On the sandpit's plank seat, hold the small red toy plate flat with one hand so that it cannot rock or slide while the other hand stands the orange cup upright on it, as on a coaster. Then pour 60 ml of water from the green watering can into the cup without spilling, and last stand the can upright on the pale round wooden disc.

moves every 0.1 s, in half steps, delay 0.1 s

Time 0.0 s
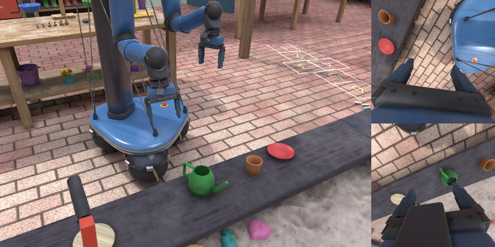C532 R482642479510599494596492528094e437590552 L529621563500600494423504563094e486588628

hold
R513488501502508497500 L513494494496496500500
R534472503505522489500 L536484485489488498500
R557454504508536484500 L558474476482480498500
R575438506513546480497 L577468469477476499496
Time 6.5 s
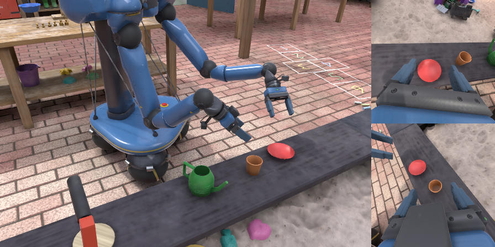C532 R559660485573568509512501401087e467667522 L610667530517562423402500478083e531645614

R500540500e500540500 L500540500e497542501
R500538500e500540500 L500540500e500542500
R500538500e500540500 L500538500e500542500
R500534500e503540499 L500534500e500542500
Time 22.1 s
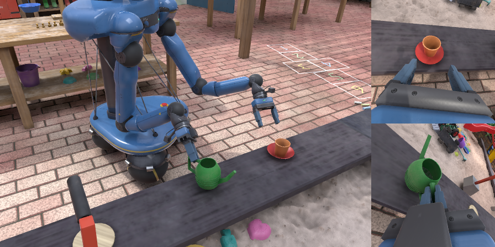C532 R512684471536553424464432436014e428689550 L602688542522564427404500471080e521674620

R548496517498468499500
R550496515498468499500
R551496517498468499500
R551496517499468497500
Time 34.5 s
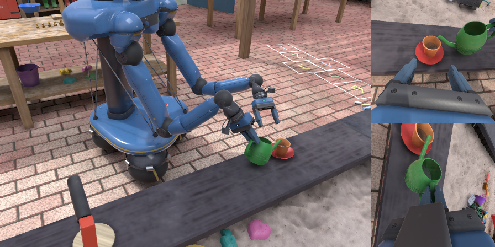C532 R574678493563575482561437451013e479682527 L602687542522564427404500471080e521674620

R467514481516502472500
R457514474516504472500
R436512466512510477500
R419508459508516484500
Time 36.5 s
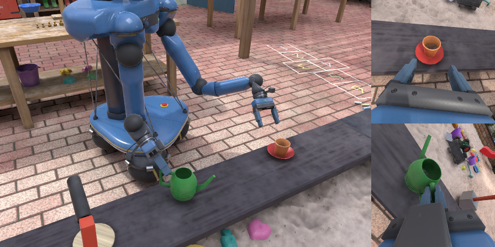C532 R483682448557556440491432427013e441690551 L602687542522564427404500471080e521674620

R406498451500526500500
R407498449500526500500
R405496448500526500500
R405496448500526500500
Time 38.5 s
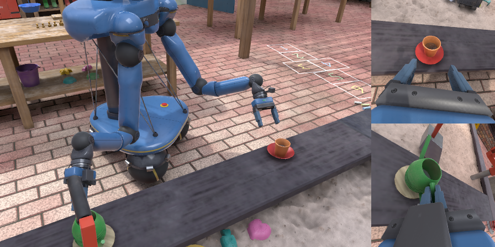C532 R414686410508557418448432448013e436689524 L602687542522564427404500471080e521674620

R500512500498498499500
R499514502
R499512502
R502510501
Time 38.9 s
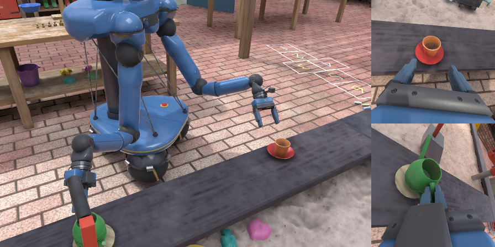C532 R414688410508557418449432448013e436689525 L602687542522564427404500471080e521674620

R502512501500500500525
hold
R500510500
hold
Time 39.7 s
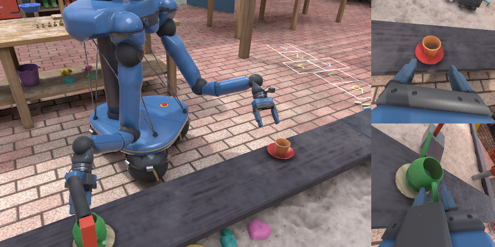C532 R414690410508556418448432448038e436689526 L602687542522564427404500471080e521674620

R498486518
R496474536500500500505
R494462546
R495454549500500500515
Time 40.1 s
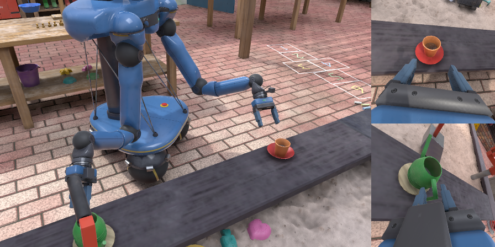C532 R414687414508556418448432448038e437689528 L602687542522564427404500471080e521674620

R496452543
R498454532500500500522
R496460524
R498470518
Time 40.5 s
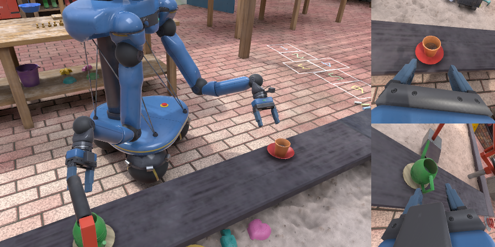C532 R413676424508556418448432448060e437690530 L602687542522564427404500471080e521674620

R499484509
hold
R500498500
hold
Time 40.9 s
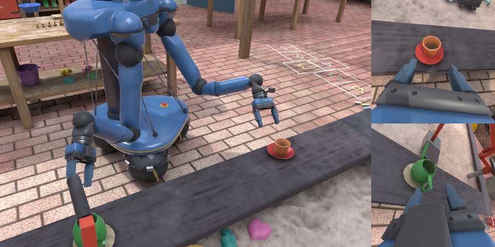C532 R412673426508556418449432448060e436690530 L602687542522564427404500471080e521674620

hold
hold
hold
hold
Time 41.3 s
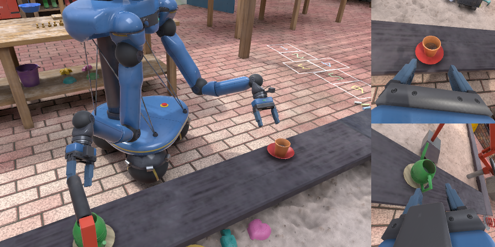C532 R413673426508556418449432448060e436690530 L602687542522564427404500471080e521674620

hold
hold
hold
hold
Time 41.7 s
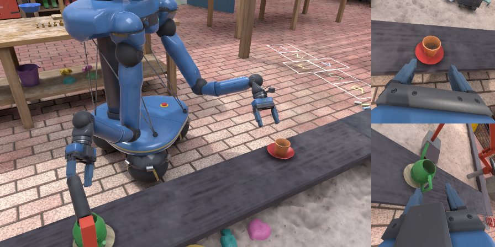C532 R413673426508556418448432448060e436690530 L602687542522564427404500471080e521674620

hold
hold
hold
hold
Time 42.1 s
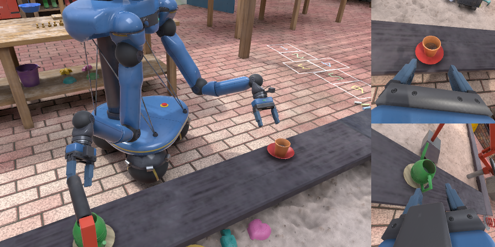C532 R413673426508556418448432448060e436690530 L602687542522564427404500471080e521674620

hold
hold
hold
hold
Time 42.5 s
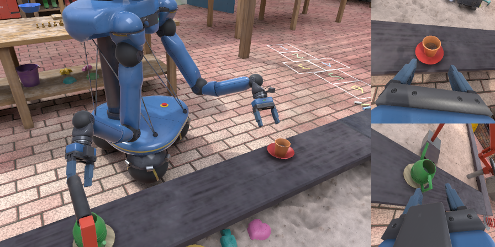C532 R413673426508556418448432448060e436690530 L602687542522564427404500471080e521674620

done
